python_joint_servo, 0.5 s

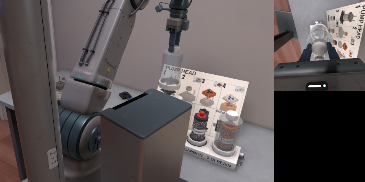R joints 75 31 -6 66 4 83 -94, 178 -569 1226, 0 1 -100, 22 -97 0, 42. Torso joints 600. Base. Camera -351 276 1497, 58 -69 -44, -75 -66 6
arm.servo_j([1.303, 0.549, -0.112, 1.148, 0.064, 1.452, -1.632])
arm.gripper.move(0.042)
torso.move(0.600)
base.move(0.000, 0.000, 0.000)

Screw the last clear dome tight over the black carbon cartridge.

arm.servo_j([1.562, 0.544, -0.013, 1.163, 0.010, 1.437, -2.473])
arm.gripper.move(0.034)
